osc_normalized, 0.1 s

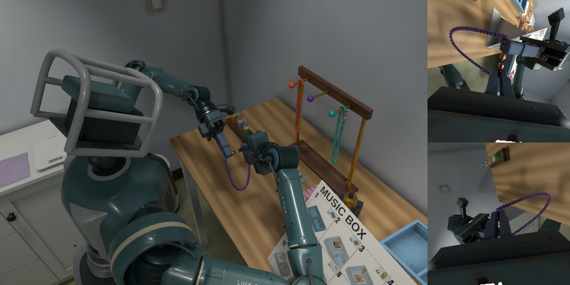R 402 19 1025, 0 87 -50, 0 -50 -87, 6. L 347 31 1024, 0 -87 -50, 0 -50 87, 6. Base. Camera 60 -622 1690, 27 71 -65, 89 -44 -11

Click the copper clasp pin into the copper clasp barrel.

[-0.013, -0.002, 0.000, 0.000, 0.000, 0.000, 1.00, 0.000, 0.000, 0.000, 0.000, 0.000, 0.000, 0.93, 0.000, 0.000, 0.000]
